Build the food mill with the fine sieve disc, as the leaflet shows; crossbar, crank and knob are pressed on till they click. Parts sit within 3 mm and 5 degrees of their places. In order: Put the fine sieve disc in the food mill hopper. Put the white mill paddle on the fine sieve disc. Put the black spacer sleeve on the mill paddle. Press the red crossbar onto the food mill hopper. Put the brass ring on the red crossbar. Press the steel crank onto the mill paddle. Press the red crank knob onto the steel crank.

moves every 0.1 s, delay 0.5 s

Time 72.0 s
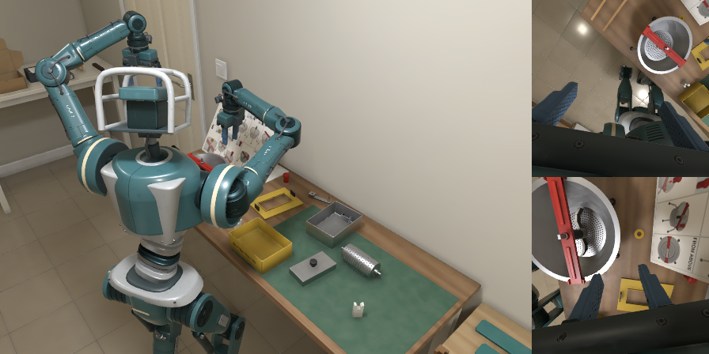C534 R468701613488599506557502582048e518662551 L394639600501600500593499463110e337613560

R493544511502497501500
R495540506
R498531502
R499521501
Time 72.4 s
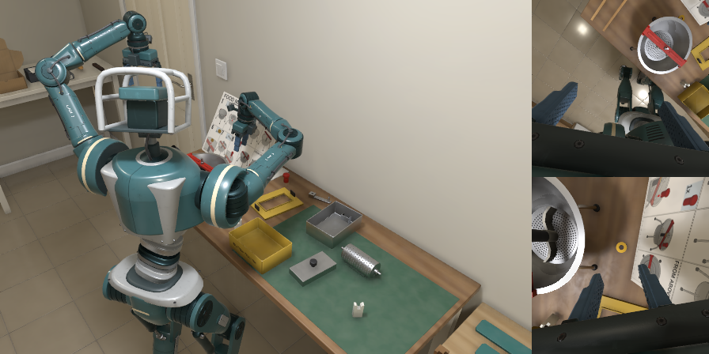C534 R473718625478597509545502589048e518674553 L394639600501600500593499463110e337613560

R500511500
hold
hold
hold
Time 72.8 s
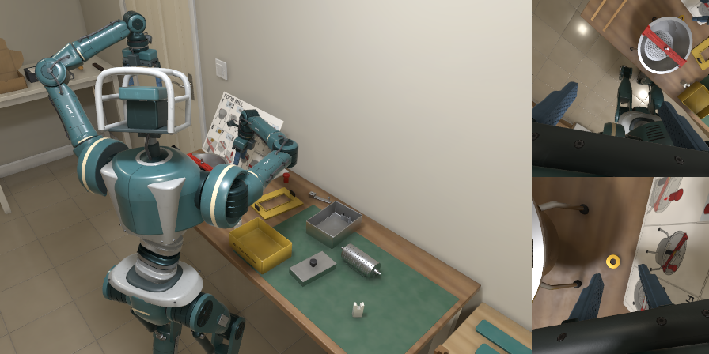C534 R470737629477597510542500591048e515682555 L394639600501600500593499463110e337613560

R496507497500500500490
R493514493
R491518491e503506497
R491519492e501506499
